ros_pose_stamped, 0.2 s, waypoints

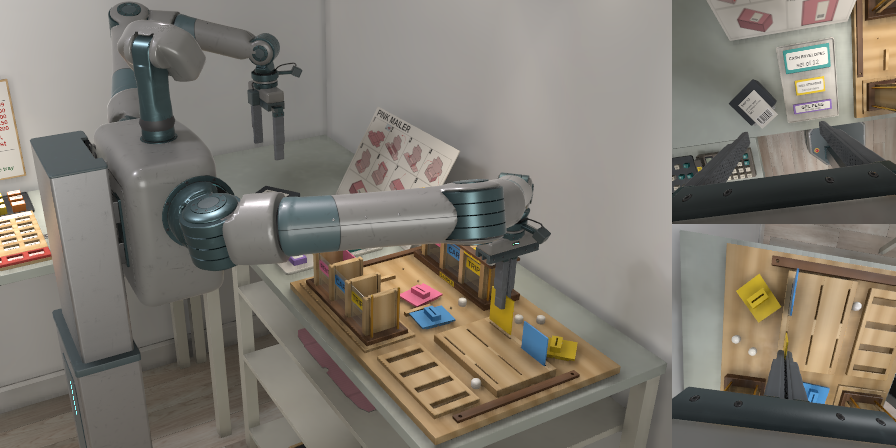R 685 -269 111, 0 0 -100, -100 0 0, 2. L 456 445 269, 0 0 -100, 0 -100 0, 128. Base. Camera -306 -1423 1040, 41 80 -45, 89 -46 -1
right_pose: {position: {x: 0.6850, y: -0.2691, z: 0.1113}, orientation: {x: -0.708, y: 0.706, z: 0.000, w: 0.000}}
right_gripper: {position: 0.0018}
left_pose: {position: {x: 0.4556, y: 0.4448, z: 0.2687}, orientation: {x: 1.000, y: 0.000, z: -0.001, w: 0.001}}
left_gripper: {position: 0.1280}
base: {forward: 0.0000, left: 0.0000, turn_left: 0.000}

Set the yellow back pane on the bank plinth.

right_pose: {position: {x: 0.6711, y: -0.2567, z: 0.1583}, orientation: {x: -0.708, y: 0.706, z: -0.003, w: -0.003}}
right_gripper: {position: 0.0000}
left_pose: {position: {x: 0.4555, y: 0.4447, z: 0.2688}, orientation: {x: 1.000, y: 0.000, z: 0.000, w: 0.000}}
